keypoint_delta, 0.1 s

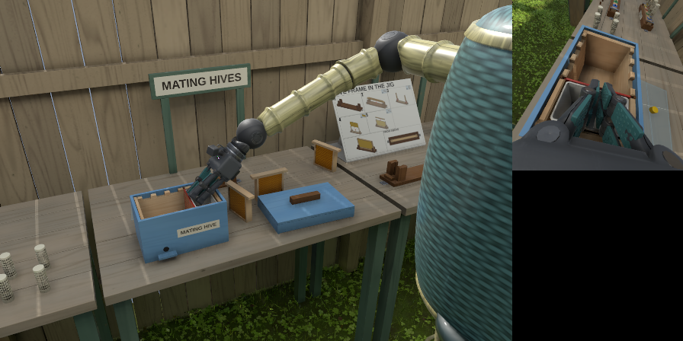R -176 568 1002, -68 66 -31, -41 1 91, 7. Base. Camera 1553, -1 44 90, 100 2 0

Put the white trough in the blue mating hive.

R500501500506500487494500515 B500500500
